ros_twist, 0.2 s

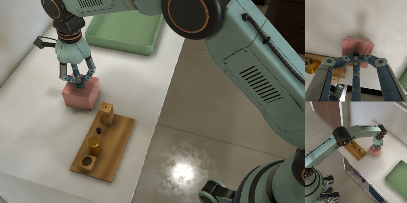R 601 57 105, 0 4 -100, 2 -100 -4, 14, tips 0 -15 145, 12 7 145, -13 8 145. Base. Camera 120 394 733, 32 -51 -80, -81 -59 5

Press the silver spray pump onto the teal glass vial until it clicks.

twist: {linear: {x: -0.002, y: 0.000, z: -0.001}, angular: {x: 0.00, y: 0.00, z: 0.00}}
gripper: {position: 0.018}
thumb: {thumb_x: 0.000, thumb_y: 0.000, thumb_z: 0.000}
index: {index_x: 0.000, index_y: 0.000, index_z: 0.000}
middle: {middle_x: -0.001, middle_y: -0.007, middle_z: 0.001}
cmd_vel: {linear: {x: 0.000, y: 0.000}, angular: {z: 0.00}}
